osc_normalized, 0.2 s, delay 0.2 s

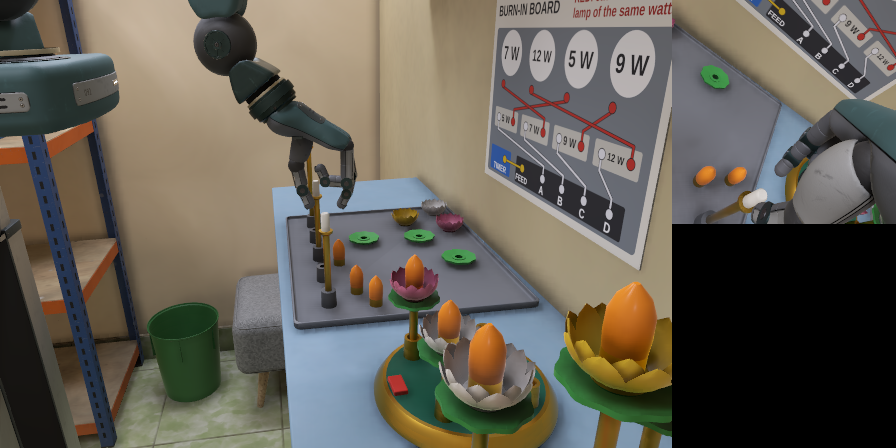R 448 -68 972, 0 0 -100, 98 -21 0, 17, tips 15 25 124, 15 69 126, 7 43 74. Base. Camera 371 -736 1193, 12 92 -36, 99 -15 -3

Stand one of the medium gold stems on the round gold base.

[0.005, 0.000, -0.083, 0.000, 0.000, 0.000, 0.85, 0.000, 0.012, 0.000, 0.003, -0.015, 0.001, 0.000, 0.000, 0.000, 0.000, 0.000, 0.000]
